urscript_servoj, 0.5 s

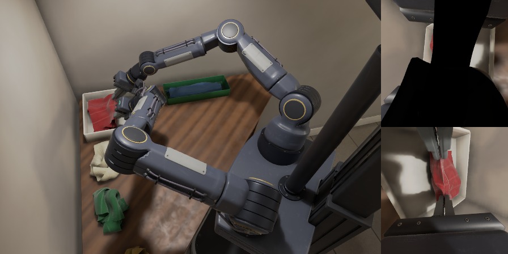R joints 10 69 40 64 -65 30 -92, 728 -21 79, 54 39 -75, 53 53 66, 3. L joints 7 68 44 87 -121 65 33, 656 51 79, 71 14 -69, -53 -53 -66, 2. Torso joints 459. Base. Camera 91 522 889, 28 -55 -78, -86 -50 4
servoj([0.1728, 1.2128, 0.6929, 1.1106, -1.1274, 0.5307, -1.6143]) # right
rq_move(249) # right
servoj([0.1235, 1.1899, 0.7689, 1.5243, -2.1032, 1.1259, 0.5720]) # left
rq_move(250) # left
set_torso([0.459])
set_base([0.000, 0.000, 0.0000])

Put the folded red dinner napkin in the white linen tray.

servoj([0.1691, 1.2169, 0.6607, 1.1132, -1.1101, 0.6280, -1.6291]) # right
rq_move(246) # right
servoj([0.1396, 1.2270, 0.7927, 1.5279, -2.0359, 1.0874, 0.5847]) # left
rq_move(247) # left
